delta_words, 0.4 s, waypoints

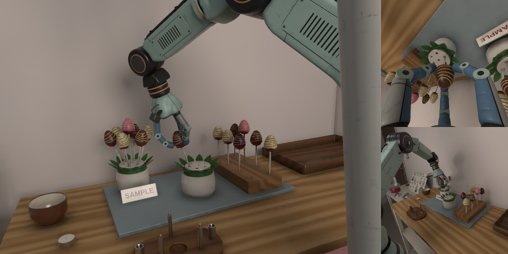R -44 223 822, 29 94 16, -69 9 72, 37, tips 0 -27 146, 23 13 146, -23 13 146. Base. Camera 415, -1 22 98, 100 5 0

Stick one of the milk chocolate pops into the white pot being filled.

R left 2 up 4 open 6t500496500i503502500m497502500 B500500500
